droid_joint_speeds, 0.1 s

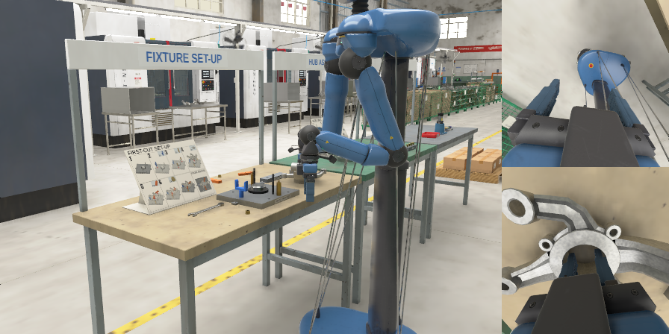R joints 72 3 94 0 -97 130, 195 -571 889, 0 0 -100, 39 92 1, 35. L joints 4 -31 141 0 -110 -4, 235 226 991, 0 0 -100, 0 -100 0, 94. Torso joints 806. Base. Camera 373 1863 1432, 5 -98 -20, -100 -5 -1

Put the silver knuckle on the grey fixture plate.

[0.00, 0.01, -0.03, 0.00, 0.02, 0.00, 0.62, 0.00, 0.00, 0.00, 0.00, 0.00, 0.00, 0.00, 0.000, 0.000, 0.000, 0.00]
